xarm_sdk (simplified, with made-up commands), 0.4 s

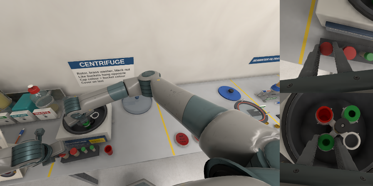R 577 187 120, 33 15 -93, 42 -91 1, 41. L 440 315 83, 30 6 -95, 21 -98 0, 32. Base. Head -18 46. Camera 132 -22 748, 66 -22 -72, -31 -95 0
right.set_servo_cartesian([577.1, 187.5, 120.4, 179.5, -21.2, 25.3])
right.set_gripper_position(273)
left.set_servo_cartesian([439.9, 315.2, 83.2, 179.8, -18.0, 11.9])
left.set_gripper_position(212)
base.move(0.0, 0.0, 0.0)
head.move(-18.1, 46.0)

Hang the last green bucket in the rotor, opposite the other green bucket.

right.set_servo_cartesian([577.5, 187.2, 119.0, 180.0, -21.2, 25.1])
right.set_gripper_position(340)
left.set_servo_cartesian([439.9, 315.5, 86.5, 179.8, -18.0, 12.0])
left.set_gripper_position(160)
base.move(0.1, 0.0, 0.0)
